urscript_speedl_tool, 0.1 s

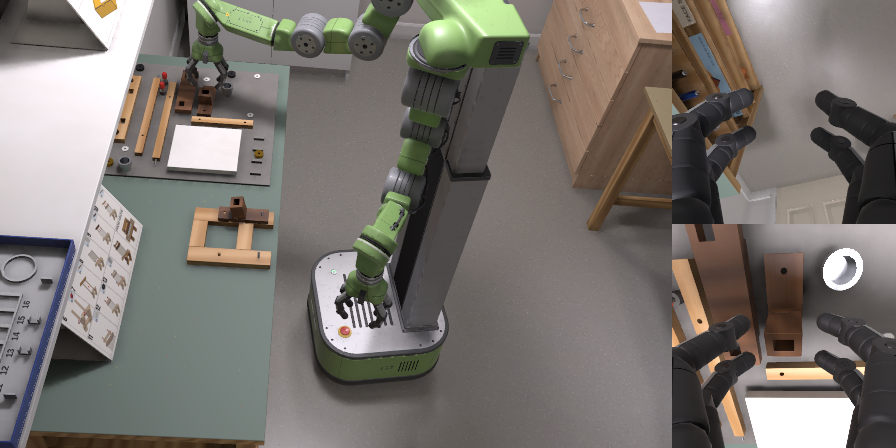R -257 1480 1832, -5 100 0, 100 5 -3, 54, tips 18 -35 146, 18 35 146, -18 36 146, -18 -35 146. L 202 1438 969, 1 100 0, 94 -1 -33, 50, tips 18 33 146, 18 -33 147, -18 -33 147, -18 33 147. Base. Camera 1579, 7 76 65, 100 -10 0

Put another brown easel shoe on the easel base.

speedl(in_tool([0.000, 0.005, 0.031, -0.01, 0.00, -0.05]), a=5) # right
rq_move(145) # right
set_thumb([0.000, 0.000, 0.000]) # right
set_index([0.000, 0.000, 0.000]) # right
set_middle([0.000, 0.000, 0.000]) # right
set_ring([0.000, 0.000, 0.000]) # right
speedl(in_tool([0.000, 0.000, 0.000, 0.00, 0.00, 0.00]), a=5) # left
rq_move(153) # left
set_thumb([0.000, 0.000, 0.000]) # left
set_index([0.000, 0.000, 0.000]) # left
set_middle([0.000, 0.000, 0.000]) # left
set_ring([0.000, 0.000, 0.000]) # left
set_base([0.000, 0.000, 0.00])
